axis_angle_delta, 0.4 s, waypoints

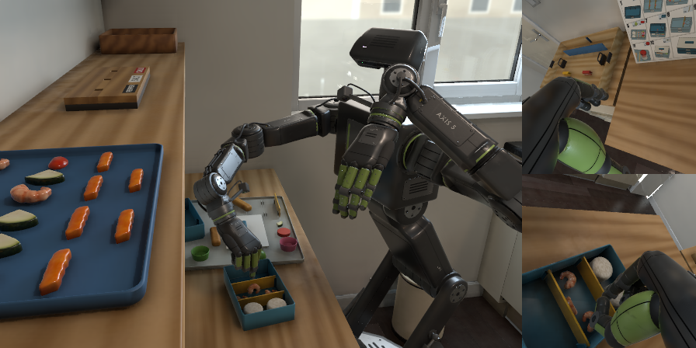R 497 92 89, 0 0 -100, -41 91 -1, 0, tips 27 42 106, 16 64 128, 6 43 74, -10 40 66, -22 38 60. L 376 335 374, -1 1 -100, -90 -43 0, 96, tips 15 12 123, 21 -106 124, 4 -106 125, -13 -107 122, -28 -104 102. Base. Camera 848 926 740, -39 -83 -40, -91 42 0

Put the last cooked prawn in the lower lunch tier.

right position: 0.0 0.0 0.0; gripper: 7.1; thumb: -1.2 -5.4 1.6; index: -0.1 4.1 -0.4; middle: 0.0 0.0 0.0; ring: 0.0 0.0 0.1; little: 0.1 0.1 0.0
left position: 0.0 0.0 0.0; rotation: 0.99 -0.06 -0.10 0.1
base: 0.0 0.0 0.0
